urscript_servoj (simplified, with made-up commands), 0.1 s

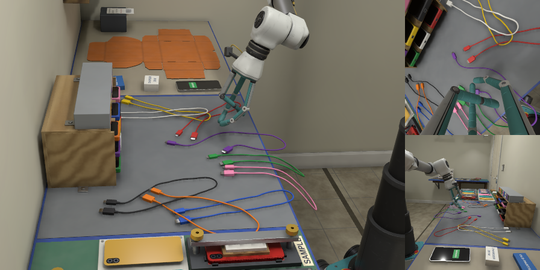R joints 28 66 -67 131 25 -75 -97, 464 -297 923, 39 -9 -92, -89 22 -40, 35, tips 0 54 154, 7 4 200, -8 4 200. Torso joints 520. Base. Camera 1139 751 1596, -44 -74 -50, -87 48 5
servoj([0.4866, 1.1491, -1.1685, 2.2801, 0.4426, -1.3119, -1.6998])
rq_move(205)
set_thumb([0.000, 0.054, 0.154])
set_index([0.007, 0.004, 0.200])
set_middle([-0.008, 0.004, 0.200])
set_torso([0.520])
set_base([0.000, 0.000, 0.0000])

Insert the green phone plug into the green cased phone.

servoj([0.4837, 1.1507, -1.1670, 2.2699, 0.4225, -1.2950, -1.6989])
rq_move(204)
set_thumb([0.000, 0.053, 0.154])
